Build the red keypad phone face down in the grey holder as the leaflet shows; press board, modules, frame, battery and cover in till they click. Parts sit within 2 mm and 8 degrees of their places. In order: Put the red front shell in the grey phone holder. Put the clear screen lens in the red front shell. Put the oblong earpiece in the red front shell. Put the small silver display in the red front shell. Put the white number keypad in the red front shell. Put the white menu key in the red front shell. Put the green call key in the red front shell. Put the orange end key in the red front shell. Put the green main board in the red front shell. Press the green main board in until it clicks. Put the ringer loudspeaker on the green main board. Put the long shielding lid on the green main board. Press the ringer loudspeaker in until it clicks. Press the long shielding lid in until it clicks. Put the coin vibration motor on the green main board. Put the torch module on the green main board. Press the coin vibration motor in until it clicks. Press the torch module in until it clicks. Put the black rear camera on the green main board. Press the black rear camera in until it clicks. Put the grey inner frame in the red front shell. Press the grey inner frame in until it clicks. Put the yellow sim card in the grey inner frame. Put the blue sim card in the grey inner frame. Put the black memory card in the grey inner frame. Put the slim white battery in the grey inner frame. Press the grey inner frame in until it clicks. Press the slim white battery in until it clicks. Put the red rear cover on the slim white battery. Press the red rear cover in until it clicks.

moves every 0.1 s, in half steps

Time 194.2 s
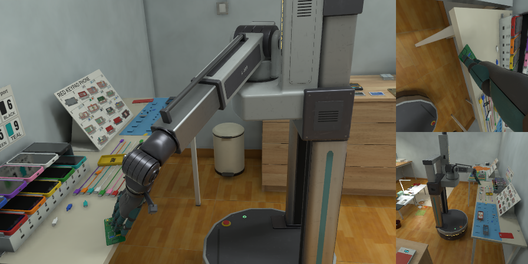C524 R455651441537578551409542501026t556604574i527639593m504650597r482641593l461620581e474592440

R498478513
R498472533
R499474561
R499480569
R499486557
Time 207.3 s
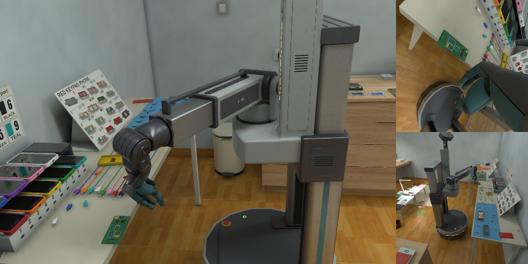C524 R462642441556582514425543550026t515527622i524568623m506568623r491531579l481532571e470587444

R498536502e500538500
R498526502e500530498
R498514502
hold
hold
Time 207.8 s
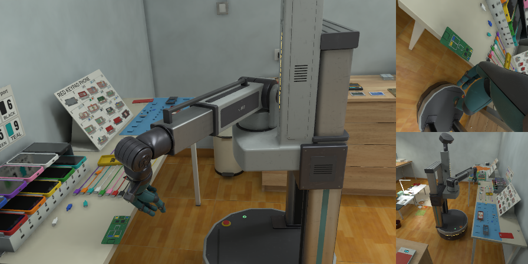C524 R462646441556582514425543550026t515527622i524568623m506568623r491531579l481532571e470593444

hold
hold
R480500502501492518500
R464498503502482534500
R454498505503476546500
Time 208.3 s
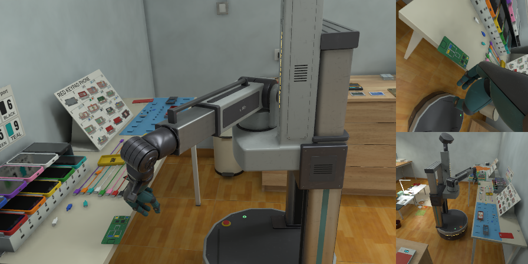C524 R457646441540590519415529543026t515527622i524568623m506568623r491531579l481532571e474593444

R451498507500472553500
R449498508494468554500
R449500508490464555500
R451504509490464553500
R457512510489468547500
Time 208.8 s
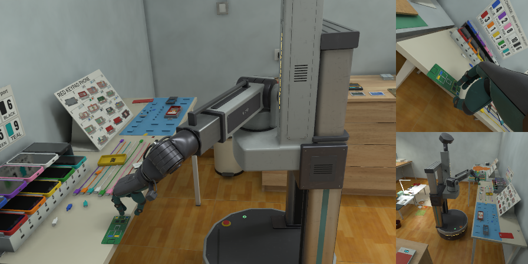C524 R441647443487598517402485515026t515527622i524568623m506568623r491531579l481532571e487600454

R473526507490478531500
R489536504494490513500
R496526503
hold
hold
hold
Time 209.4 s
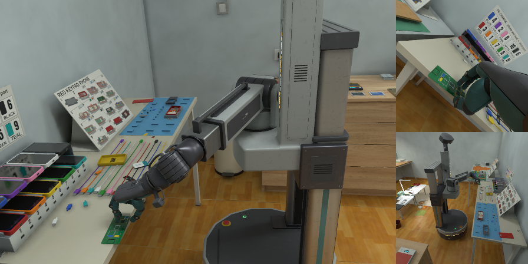C524 R438653444477596513403476509026t515527622i524568623m506568623r491531579l481532571e490609460

hold
R500500498498500511500
R501502494498498521500
R502502491497498529500
R502504491496498533500
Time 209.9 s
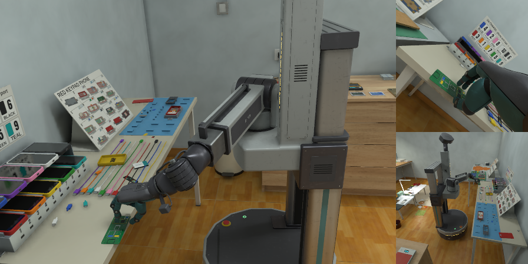C524 R438653442461591511409460508026t515527622i524568623m506568623r491531579l481532571e494614460

R502504491496498533500
R504506491497498535500
R504506491498496533500
R504508489498496531500
R500514492499496525500
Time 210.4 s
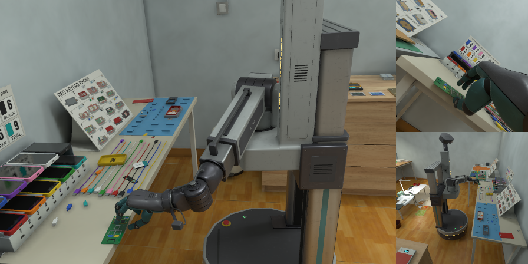C524 R439654439434575507425434507026t515527622i524568623m506568623r491531579l481532571e502627459

R497520496499498515500
R492522501
R486520503
R480510504500500500500
R478500504
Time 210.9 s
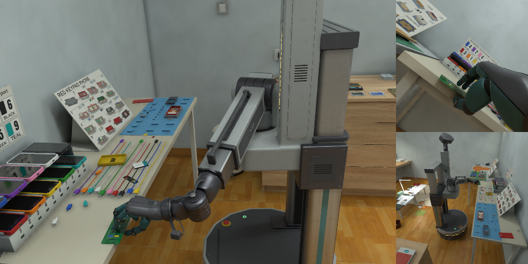C524 R435658439431572507428431507026t515527622i524568623m506568623r491531579l481532571e501634459

R487494505
R496488503
R498486502
R498486500
R496486501499500496500
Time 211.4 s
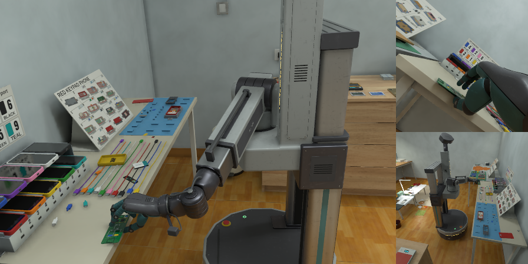C524 R434655439431572507428431507027t515526622i524568623m506568623r491531579l481532571e500632459

R494488501498500490500t501501500
R491488504498500488500
R489486504500500488500i500499500
R490488502499500486500t500506499i500497500m500498500r500500498l501500499
R490490502498500488500m500497499r500499496l501499496
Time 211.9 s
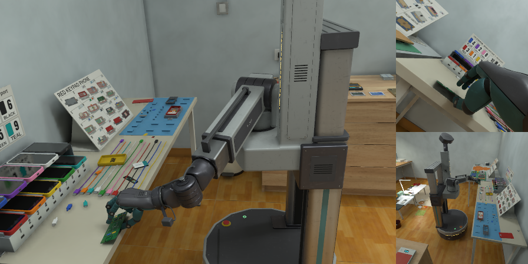C524 R433652439440580506420440508023t515528622i524566623m506567623r491531578l482532570e497624459

R491492504498500488500t500507498i500497499l502499496
R493492503498500488500t500504499i500497499m500497499r500499496l501499496
R492492501500500488500t500500501i500498500m500498501r500501502l500501503
R492492501500500488500t500499501i500500501m500501501r500501502
R493492503497500486500t500502500i500499500m500499500r500500499l500500501
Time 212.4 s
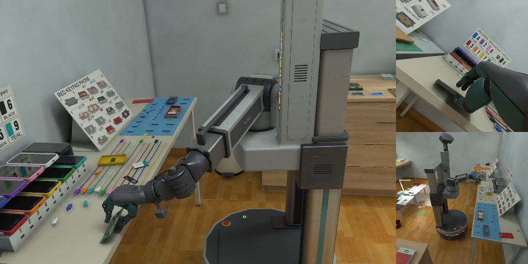C524 R431651439450586505414450508018t515532621i524563623m506565623r492531577l482532569e493618460

R491494504497500486500t500501501i500499500m500498500r500500501l500501502
R488494502498500488500t500501500m500499500
R488494502498500490500t500504499i499497500m500498500r500499499l501500500
R493496503499500492500t500501500i500499500r500500501l500500501
Rt500503500i500499500r500500499
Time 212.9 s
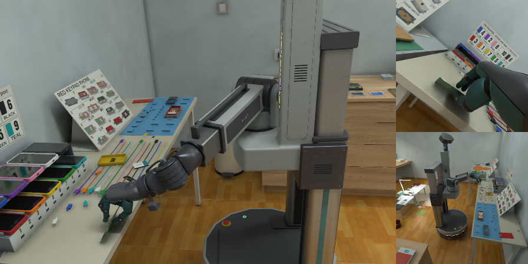C524 R429650439458591503410458509012t516535621i523561623m506562622r492531578l482532569e489613460

Rt500504499i500498499m500498499r500499497l501500498
Rt500499500i500499500m500501500r499500500l500500501
Rt500503499i500497500m500498500r500500498l501500499
Rt499498501i500503501m500501501r500501502l500501503
Rt500502501i501500500m500497501
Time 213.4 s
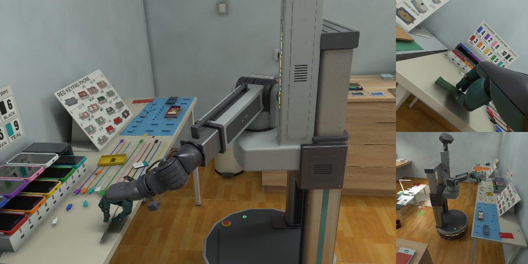C524 R430650439458591503410458509009t515536621i523560622m506561623r492531578l482532570e489613460

Rt500502501i500497499m500496500
Rt500504500i500496499m500495500l500500501
Rt500504500i500499500m500495500
Rt500504500i500502500m500495500
Rt500504500m500495500
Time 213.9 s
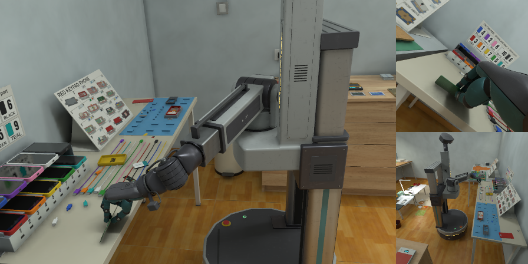C524 R430650439458591503410458509001t515541622i524559622m506555623r492532579l482532571e489613460

Rt499500500i500498500m500499500
Rt500499500i500495499
hold
Ri500495499
Rt500506498i499500500m500497499r500500499l501500499
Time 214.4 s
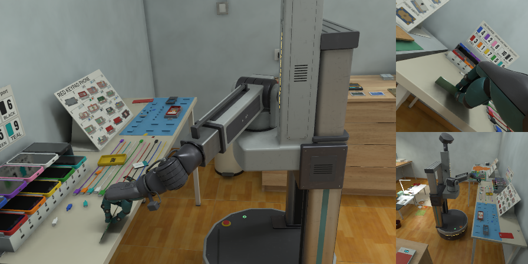C524 R430650439458591503410458509000t515539623i524554621m506554623r492532579l482532571e489613460

Rt501509497i499500500m500496498r500499496l501499497
Rl502499496
Ri500498499r500499496
Rt500506498i500497499r500499496l501499496
Rm499496499r500499496
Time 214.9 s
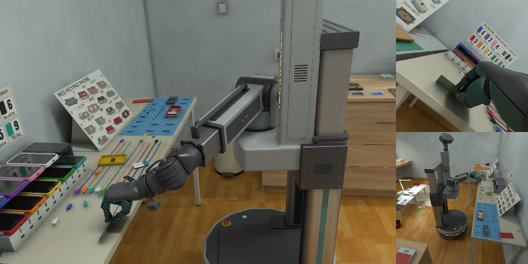C524 R430650439458591503410458509000t515541622i524555621m507554623r492530574l483531565e489613460

Rr500499496l501500497
Rr500499496l501500498
hold
Rr500500496l501500499
R497500505
hold
R498500502
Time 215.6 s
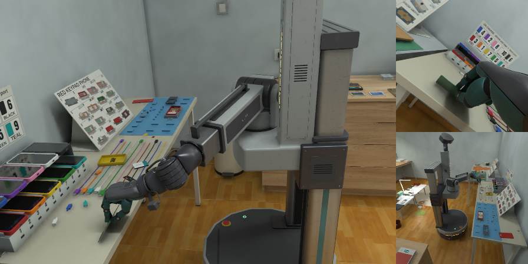C524 R429650439458591503410458509000t515541622i524555621m506553623r492529569l483531561e489613460

hold
R498498500
R494488501
R489478504
R483472505
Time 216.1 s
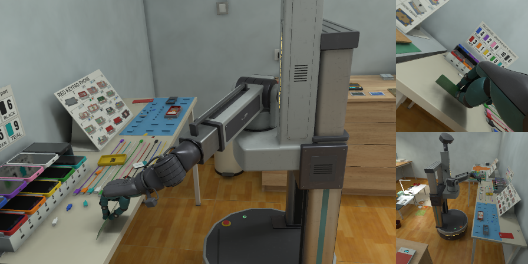C524 R428646440458591503410458509000t515541622i524555621m506553623r492529569l483531561e488611460

R478472504
R484482503
hold
hold
R498482502
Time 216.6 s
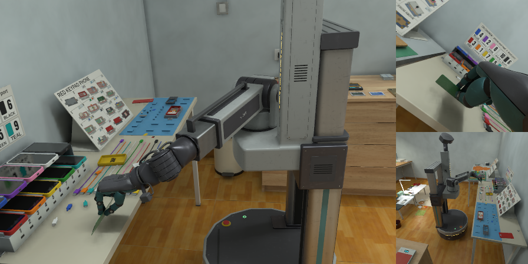C524 R426643440458591503410458509000t515541622i524555621m506553623r492529569l483531561e485608461

R498466500
R498476500
R498492502
hold
hold
B500501500
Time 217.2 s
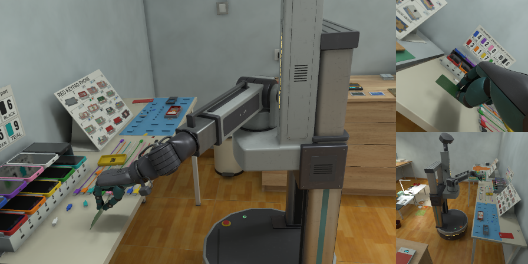C524 R426639440458591503410458509000t515541622i524555621m506553623r492529569l483531561e485604461

B495506500
B486514500
B478521500
R504498497502500502500 B474525499
B475524499
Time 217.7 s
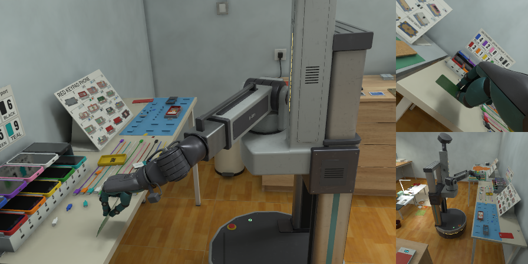C524 R434639431458591504410458509000t515541622i524555621m506553623r492529569l483531561e493604451

B480520500
B489511500
hold
hold
R498500502
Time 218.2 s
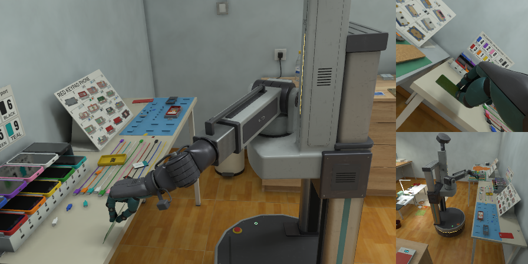C524 R438639426458591504410458509000t515541622i524555621m506553623r492529569l483531561e498604446

hold
hold
hold
R499500506
R500500535
